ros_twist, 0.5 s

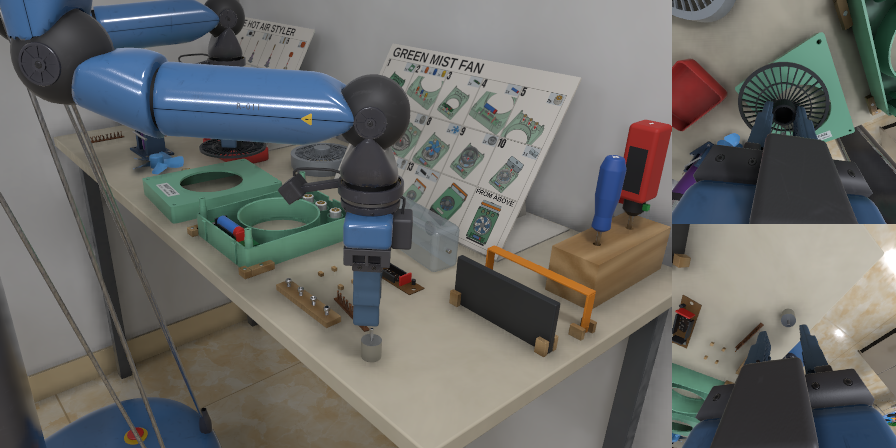R 357 -373 71, 0 1 -100, -49 -87 -1, 44. L 352 213 106, 0 1 -100, -52 -86 0, 32. Base. Camera 85 -911 451, 36 83 -42, 92 -40 0

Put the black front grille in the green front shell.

right_twist: {linear: {x: -0.002, y: -0.016, z: -0.010}, angular: {x: 0.00, y: 0.01, z: -0.04}}
right_gripper: {position: 0.044}
left_twist: {linear: {x: -0.009, y: -0.236, z: -0.024}, angular: {x: 0.00, y: 0.00, z: 0.00}}
left_gripper: {position: 0.023}
cmd_vel: {linear: {x: 0.000, y: 0.000}, angular: {z: 0.000}}
